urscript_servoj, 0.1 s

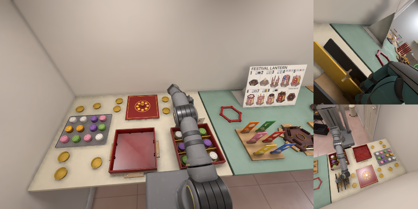R joints -4 73 -10 45 -38 67 107, 624 -128 37, 0 -13 -99, 2 -99 13, 0, tips 14 34 104, 18 44 105, 4 44 105. Torso joints 581. Base. Head -5 48. Camera 19 152 732, 67 -5 -74, -8 -100 0
servoj([-0.0697, 1.2772, -0.1679, 0.7921, -0.6702, 1.1747, 1.8688])
rq_move(255)
set_thumb([0.014, 0.034, 0.104])
set_index([0.018, 0.044, 0.105])
set_middle([0.004, 0.044, 0.105])
set_torso([0.581])
set_base([0.000, 0.000, 0.0000])
set_head([-0.0805, 0.8301])

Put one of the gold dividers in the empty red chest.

servoj([-0.0891, 1.1406, -0.1704, 0.9172, -0.6819, 1.1644, 1.8540])
set_thumb([0.018, 0.060, 0.090])
set_index([0.016, 0.025, 0.095])
set_middle([0.004, 0.036, 0.100])
set_base([0.000, 0.000, -0.0001])
set_head([-0.0826, 0.8300])
